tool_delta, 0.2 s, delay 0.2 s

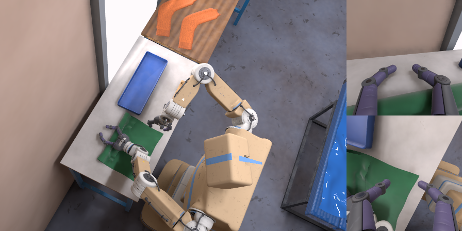R 180 1697 591, -11 99 4, 98 11 -17, 59, tips 0 -38 146, 0 37 147. L -94 1740 573, -79 21 58, 58 -4 81, 33, tips 0 25 146, 0 -24 147. Base. Camera 1771, 14 92 36, 99 -15 0

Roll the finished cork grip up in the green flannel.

R501527499488487530501t500500500i500500500 L495500500500500500499t500500500i500499500 B500500500
